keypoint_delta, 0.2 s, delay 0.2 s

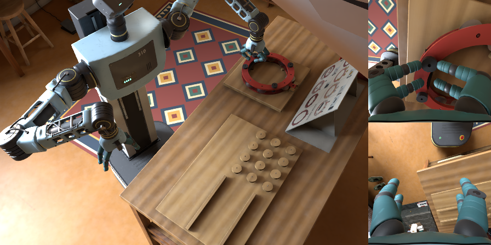R -305 1034 620, 0 100 0, 78 0 62, 112, tips 19 -66 131, 19 66 131, -19 66 131, -19 -66 131. L 245 1195 1210, -1 100 1, 90 1 -44, 23, tips 19 19 110, 19 -20 109, -19 -17 108, -19 16 108. Base. Camera 1248, -6 81 58, 100 7 0

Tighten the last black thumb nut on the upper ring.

R500500500500500500500500500t500500500r500500500 L500501500511499495489499505t500507500i500495500m500493501r500509501 B500500500
